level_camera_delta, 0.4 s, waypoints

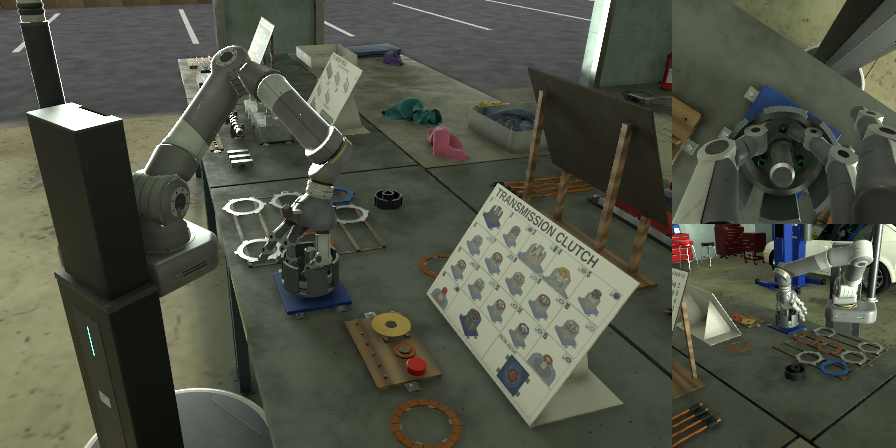R -81 680 1120, -24 94 -25, -73 0 69, 13, tips 0 -21 175, 30 95 176, 0 15 177, -30 94 176. Base. Camera 1601, 0 45 89, 100 0 0

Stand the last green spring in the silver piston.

R499498499500500500514t500495501i500500500m500509502r500500500 B500500500
